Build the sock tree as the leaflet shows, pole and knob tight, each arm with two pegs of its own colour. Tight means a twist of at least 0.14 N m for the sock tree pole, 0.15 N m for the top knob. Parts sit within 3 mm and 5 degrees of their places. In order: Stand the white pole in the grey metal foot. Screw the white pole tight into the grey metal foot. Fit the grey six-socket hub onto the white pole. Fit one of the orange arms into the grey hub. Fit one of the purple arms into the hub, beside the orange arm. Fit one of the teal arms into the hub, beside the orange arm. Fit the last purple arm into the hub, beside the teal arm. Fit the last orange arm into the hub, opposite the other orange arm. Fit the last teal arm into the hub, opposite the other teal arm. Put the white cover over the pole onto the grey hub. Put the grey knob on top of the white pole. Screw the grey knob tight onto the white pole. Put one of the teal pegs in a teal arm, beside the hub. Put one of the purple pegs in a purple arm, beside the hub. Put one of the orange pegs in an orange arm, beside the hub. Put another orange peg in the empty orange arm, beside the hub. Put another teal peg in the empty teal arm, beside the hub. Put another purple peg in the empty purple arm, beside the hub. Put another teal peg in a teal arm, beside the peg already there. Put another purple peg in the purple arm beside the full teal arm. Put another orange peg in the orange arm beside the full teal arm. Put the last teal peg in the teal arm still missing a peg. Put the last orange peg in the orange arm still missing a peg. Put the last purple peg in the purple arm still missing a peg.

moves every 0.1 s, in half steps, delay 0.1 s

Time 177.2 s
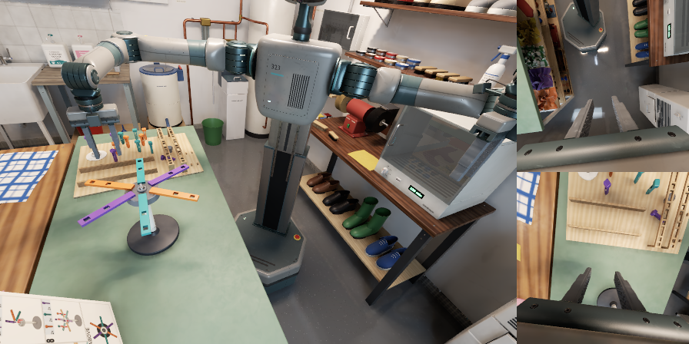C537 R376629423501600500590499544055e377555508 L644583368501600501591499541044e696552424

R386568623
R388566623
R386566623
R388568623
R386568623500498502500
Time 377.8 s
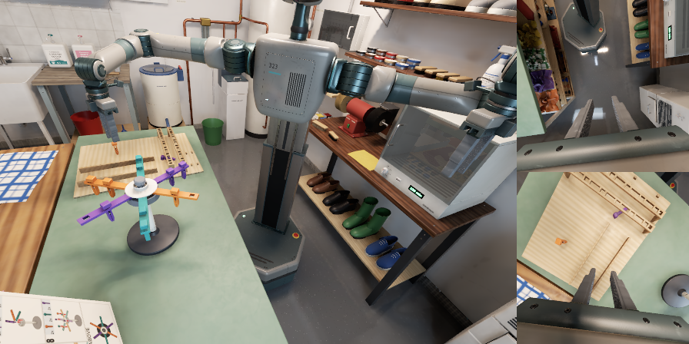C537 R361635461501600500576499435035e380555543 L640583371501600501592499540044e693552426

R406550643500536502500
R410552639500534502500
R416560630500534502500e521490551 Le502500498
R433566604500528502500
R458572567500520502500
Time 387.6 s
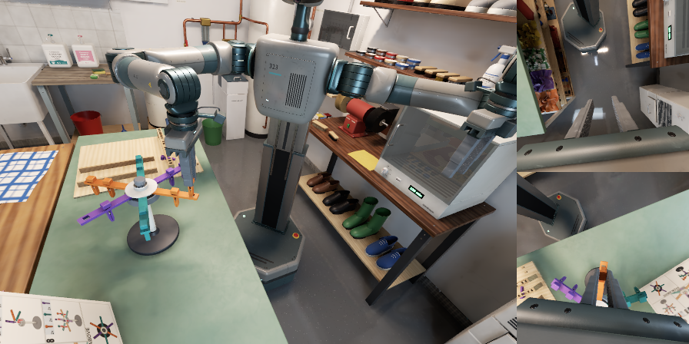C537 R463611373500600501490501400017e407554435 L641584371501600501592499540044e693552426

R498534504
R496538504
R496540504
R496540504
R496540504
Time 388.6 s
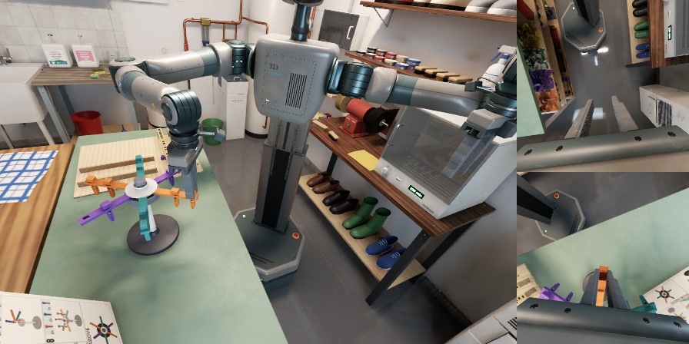C537 R464623373501600501490501400017e407561436 L641584371501600501592499540044e693552426

R496502504500500500515
hold
hold
hold
R500482502
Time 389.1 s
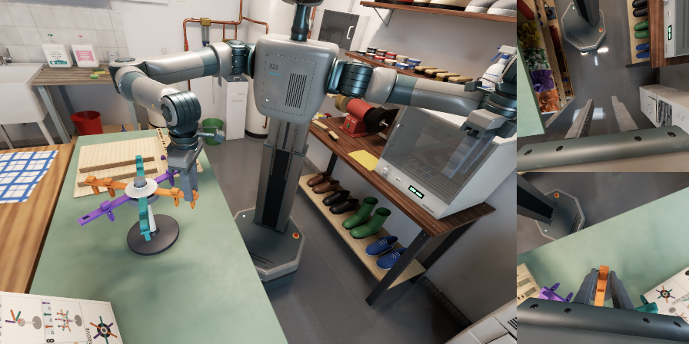C537 R463624373501600501490501400032e406561436 L640584371501600501592499540044e693552426

R500456502e504470494
R491436518500500498500
R471432549500498492500
R448446584500496488500
R425470614498496484500
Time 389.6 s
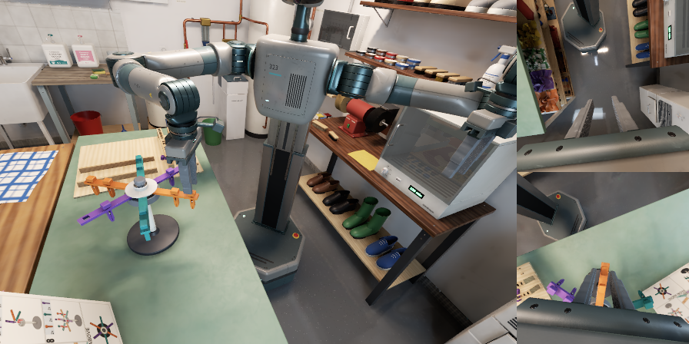C537 R461615376502600501491501400032e401556442 L641584371501600501592499540044e693553426

R414494633498494484500
R410514641500494484500
R412528643502494484500
R414540639502496484500e429522670
R416550636502496484500
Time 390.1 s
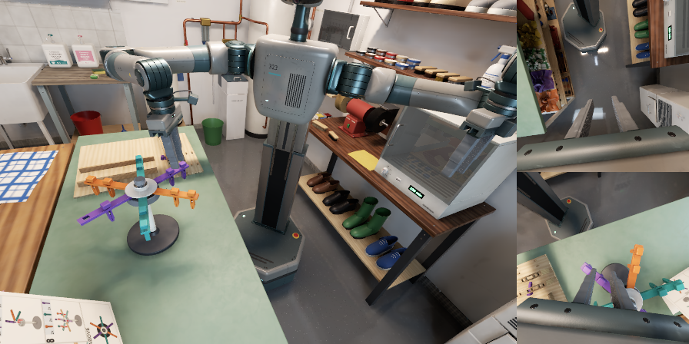C537 R444615402513599499495500400032e383560473 L640583371501600501592499540044e693552426

R418560634500496484500
R418566634500494484500
R418570632500494486500
R418570630502494486500
R420572630502494486500
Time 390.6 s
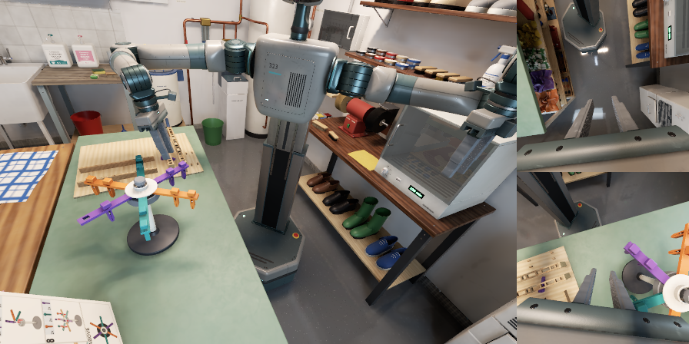C537 R428627428524597499498500400032e376563509 L641583371501600501592499540044e694552426

R422572630502494484500
R420570630500496484500
R420570630500496484500
R420570630500496486500
R420570630500494486500
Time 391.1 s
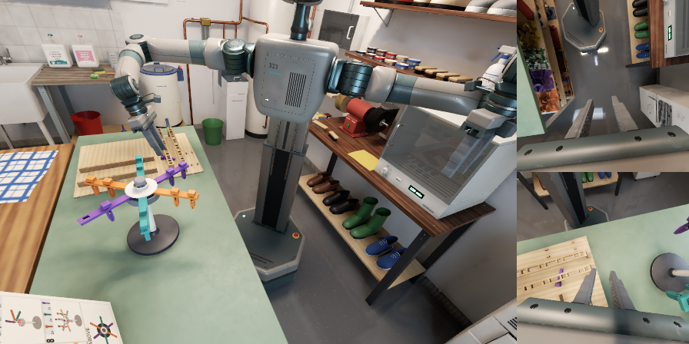C537 R412642454535594501502500400032e379559538 L640583371501600501592499540044e693552426

R420570628502494486500
R420570626502494486500
R422570624502496486500
R435568608500496488500
R452564579500496492500
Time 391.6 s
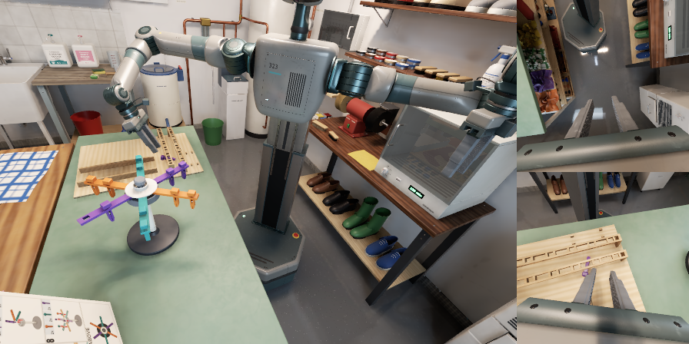C537 R396657479545590503505500400032e383554550 L640583371501600501592499540044e693552426

R473550549
R487530522
hold
hold
R502498502500500500500
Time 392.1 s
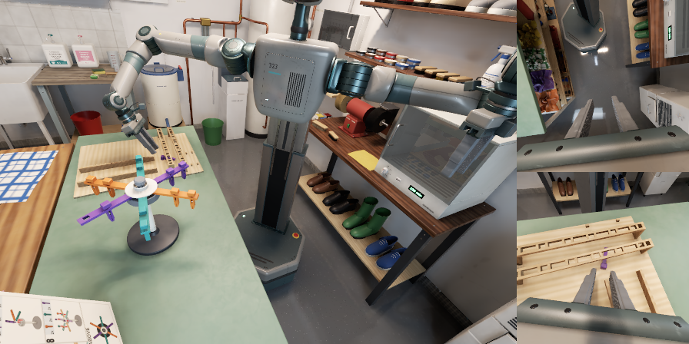C537 R391665487547588503507500400032e383555550 L640583371501600501592499540044e693552426

R502498502
hold
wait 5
R510512502500502500500
R518524501500504500500
R526538501
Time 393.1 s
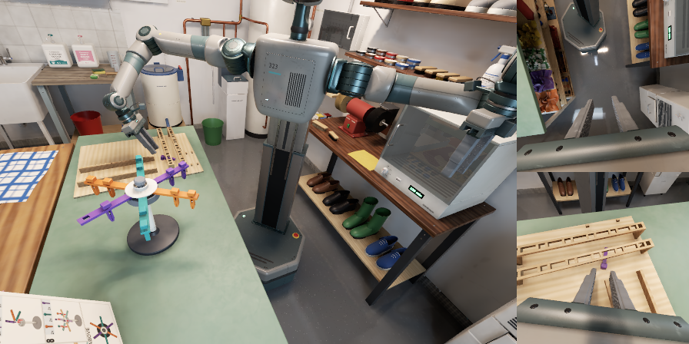C537 R392665487547588503506500400032e382555549 L640583371501600501592499540044e693552426

R528542501
R526542503
R522536503
R514524502
hold
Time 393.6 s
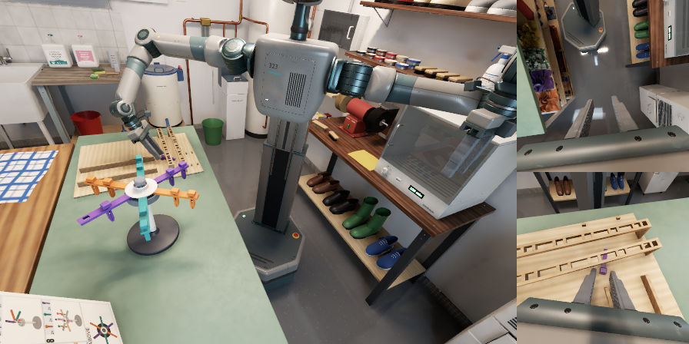C537 R396673487547588502505500400032e382558547 L640583371501600501592499540044e693552426

R504504502
R502500502500500500477
hold
hold
hold
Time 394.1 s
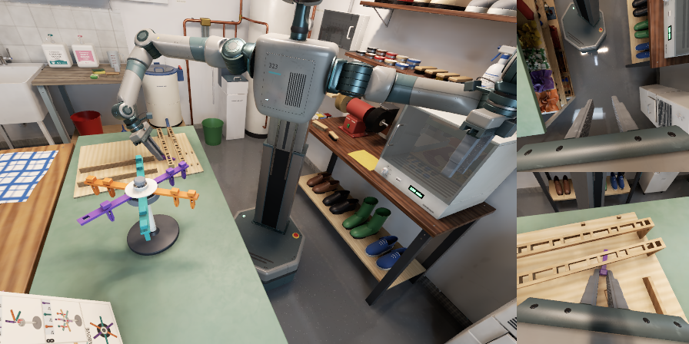C537 R397675487547588503505500400017e381558546 L640583371501600501592499540044e693552426

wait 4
R502498500
R504498500
hold
hold
hold
R502496486
R501494470
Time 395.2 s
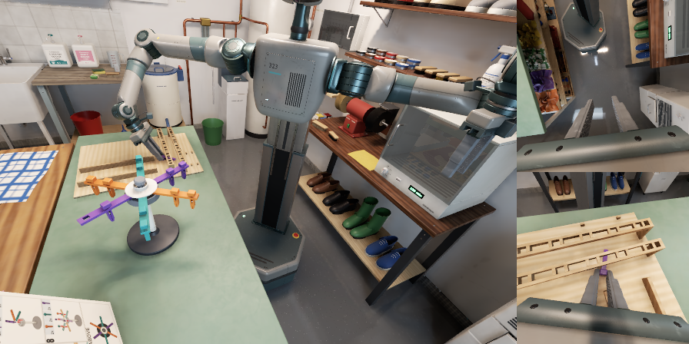C537 R397674486547588502505500400017e381558546 L640583371501600501592499540044e693552426

R503494454
R503496450
R503498460
R499498476
R489498480
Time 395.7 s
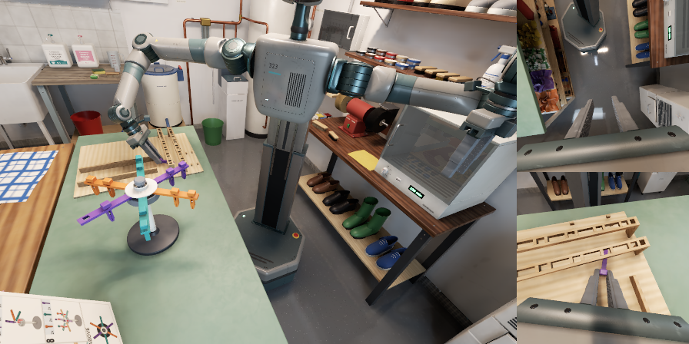C537 R398674478547588503505500400017e380562542 L640583371501600501592499540044e693552426

R475498477
R463498473
R457494471
R463474479
R476450487500500502500
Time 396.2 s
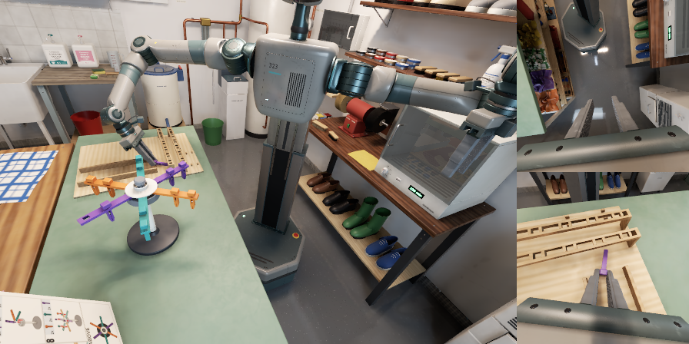C537 R391673473548588503505500400017e379564537 L640583371501600501592499540044e693552426

R486420496
R496398494500498504500
R503392468498492514500
R506398432497482528500
R511406394495474540500e487502450
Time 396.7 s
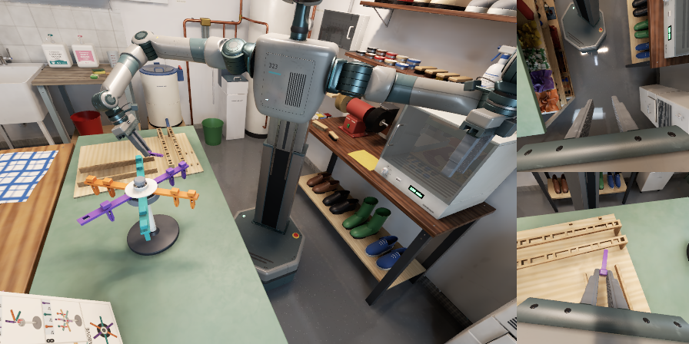C537 R390655468541591503509500400017e380559541 L640583372501600500592499540044e693552426

R512410368493470548500e480510419
R512408354489468550500
R512408350488468552500
R512406350485468550500
R514406350483468551500
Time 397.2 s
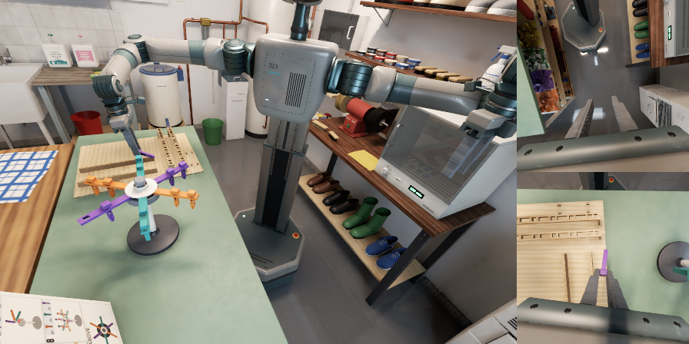C537 R392635437504600502532500405017e376561522 L640583371501600501592499540044e693552426

R514404348479468549500
R516402345477468549500e502490368
R515402343475468547500e508480370
R517402341473468547500
R517402341471468547500
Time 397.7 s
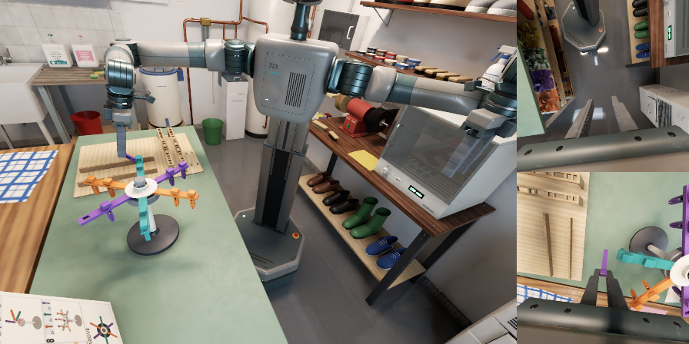C537 R394618408476596486551500414017e377559495 L640584371501600501592499540044e693552426

R519402339467468545500
R519410335465468543500
R521420331463466541500e533488397
R525438325463466539500e533496405
R527454321461466537500e537506409 Le498500496
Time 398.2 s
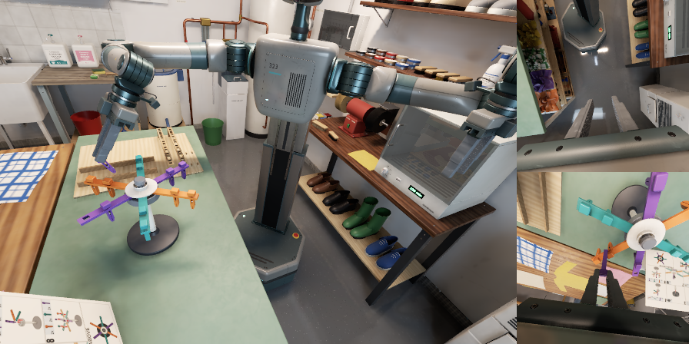C537 R399600371454577456570500429017e382556473 L641584371501600501592499540044e694552426

R527478323459466537500e538524417
R525500337459468533500
R519530385469476525500
R512552438
R503546478
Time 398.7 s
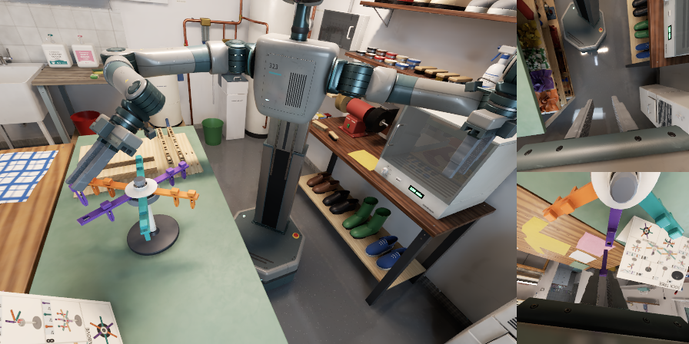C537 R404603345451557434581501441017e389562460 L641584371501600501592499540044e694552426

hold
hold
R498504504
hold
hold
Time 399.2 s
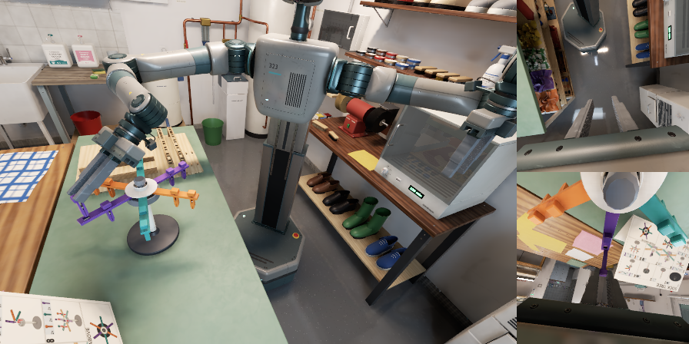C537 R404605344452556433581500442017e389565460 L641584371501600501592499540044e694552427

hold
hold
R496498506
hold
hold
hold
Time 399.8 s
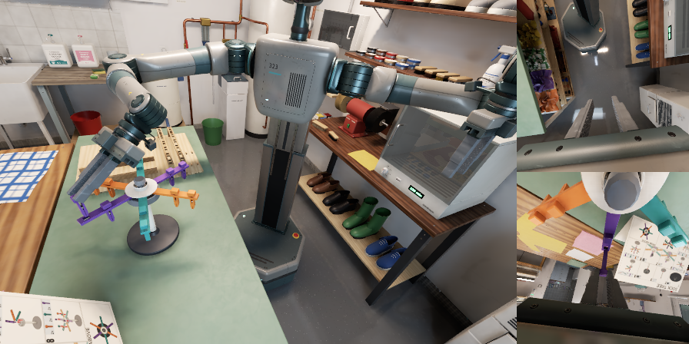C537 R403605345452556433581500442017e389565461 L641584371501600501592499540044e694552426

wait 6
R496506502500500498500
R496514504500498498500
R496520504
R498518504
R498512504
hold
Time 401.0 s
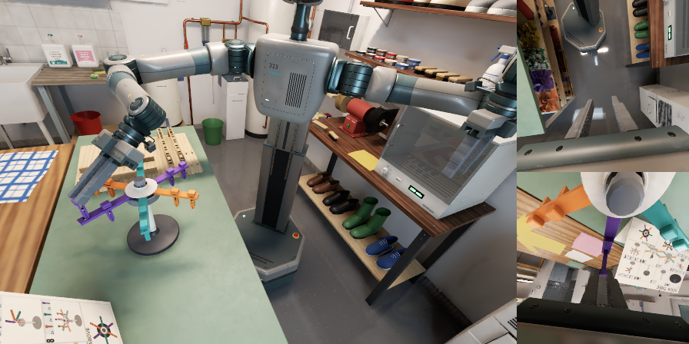C537 R403608345453557433582500442017e388567462 L641584371501600501592499540044e694552426

R500502502
hold
hold
hold
hold
R498512504
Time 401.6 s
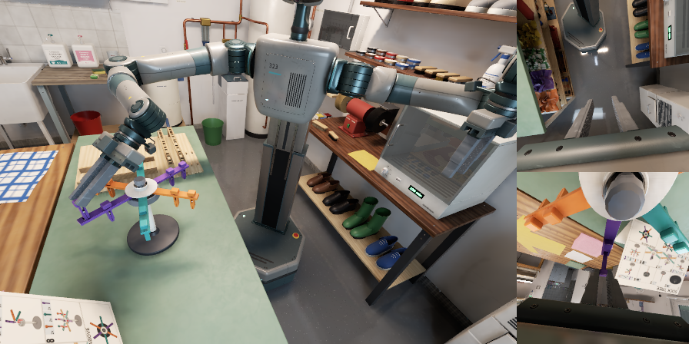C537 R403609345453557433582500442017e389567462 L641584371501600501592499540044e694552426

R498528504e504510496
R498542504
R500546504
R500546504
R500544504
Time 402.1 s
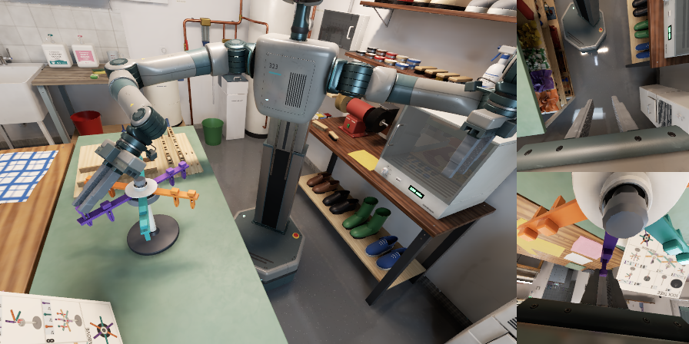C537 R403616345453557433582500442017e389570462 L641584371501600501592499540044e694552427

R500532504
hold
hold
hold
hold
R498498504500500500515
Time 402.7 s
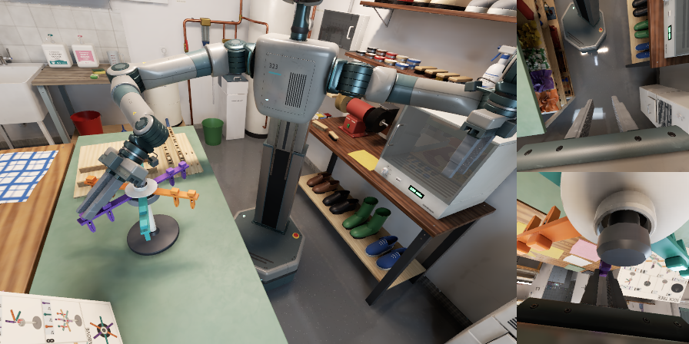C537 R403621345453557432582500442017e389573462 L641584371501600501592499540044e694552427

hold
hold
hold
R498484502
R498460502
R504430510506500496500e494452496
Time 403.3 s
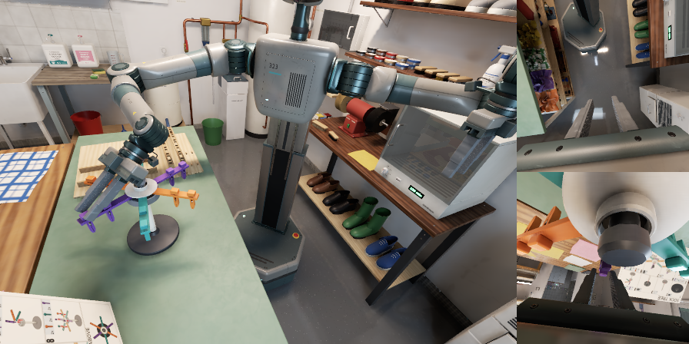C537 R403620345453557433582500442032e389572462 L641584371501600501592499540044e694552427

R511404526516500488500
R528402555525500481500
R549420593531500477500
R566448626535500475500e485442524
R574466646537500475500e481450533
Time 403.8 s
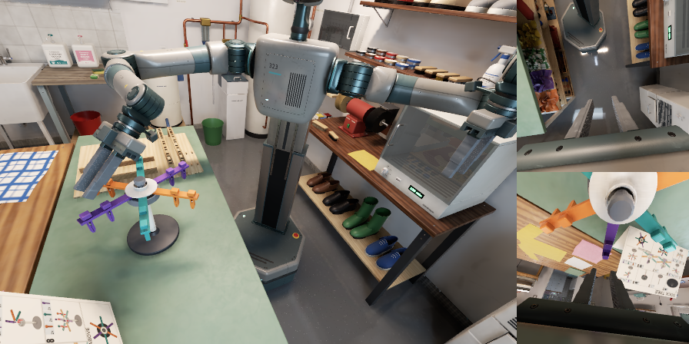C537 R409603356460571442582499442032e386559464 L641584371501600501592499540044e694552427

R579476656537500475500e483460531
R581480658537500473500e485464530 Le496500496
R583480658537500473540e489468528
R581480658539500473540e489468528
R583480660539500475540e493474520
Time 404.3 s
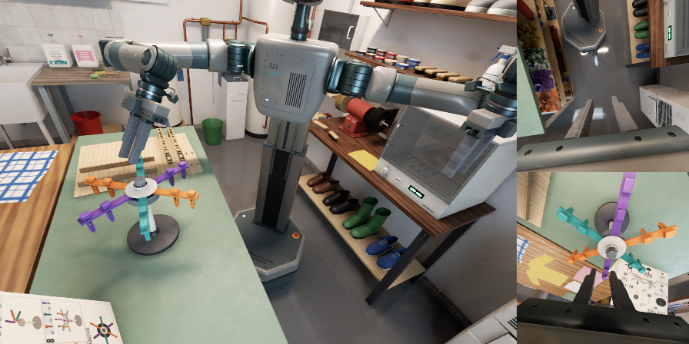C537 R425598386474589462582499442068e383551472 L641584371501600501592499540044e694552426

R581480660539500475540e493472522
R581478660539500475540
R579478656539500473522
R572480640539500473500
R559482616539500473500
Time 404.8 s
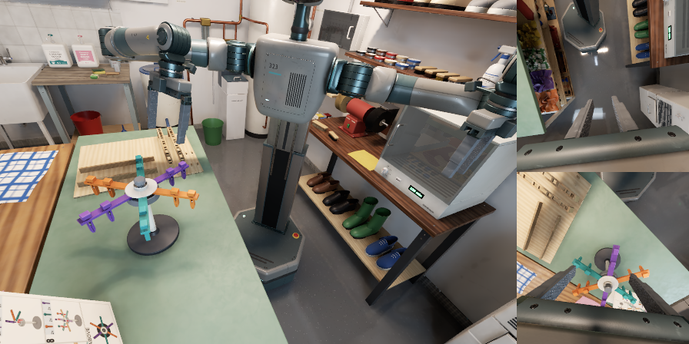C537 R442594417490598485582499442128e382546476 L641584371501600501592499540044e693552426

R542488583533500477500
R523492547
hold
hold
hold
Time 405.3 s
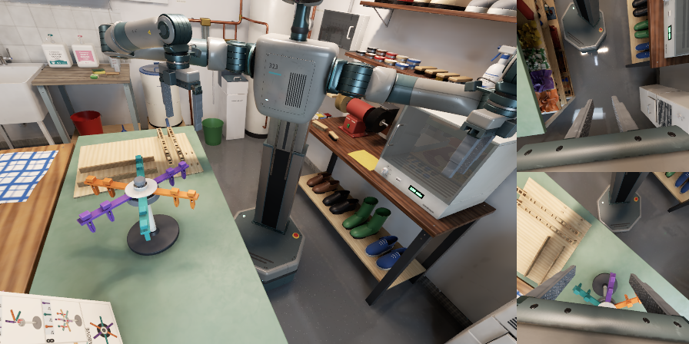C537 R447592427500600499582499442128e381546477 L641584371501600501592499540044e693552426

hold
R500500504
hold
R500502504
hold
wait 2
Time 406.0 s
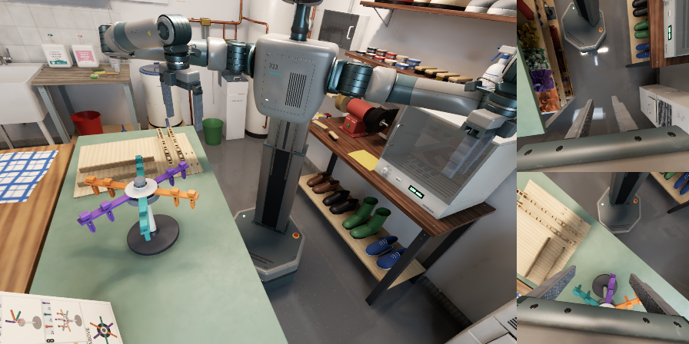C537 R447593427500600500582499442128e381546477 L641584371501600501592499540044e693552426

hold
hold
hold
hold
hold
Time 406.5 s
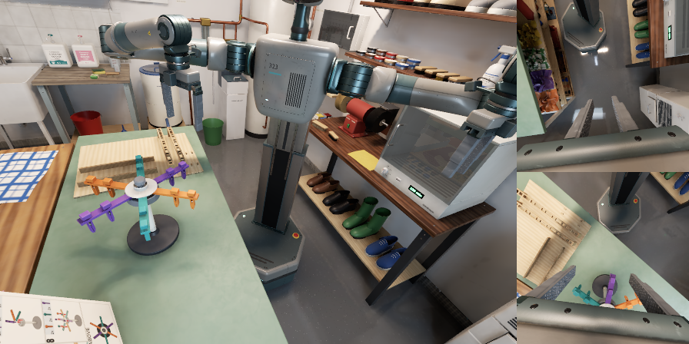C537 R447593427500600500582499442128e381546477 L641584371501600501592499540044e693552426

hold
hold
hold
hold
hold
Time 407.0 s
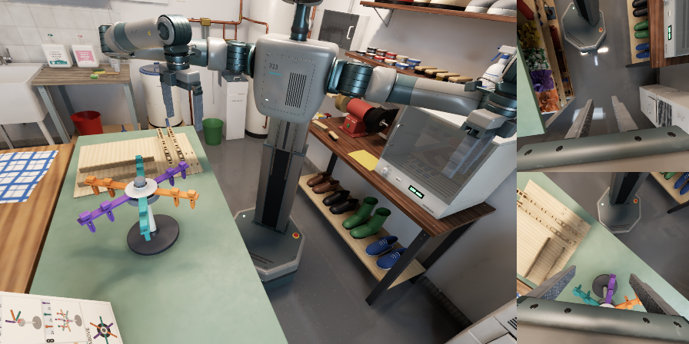C537 R447593427500600500582499442128e381546477 L641584371501600501592499540044e693552426

done
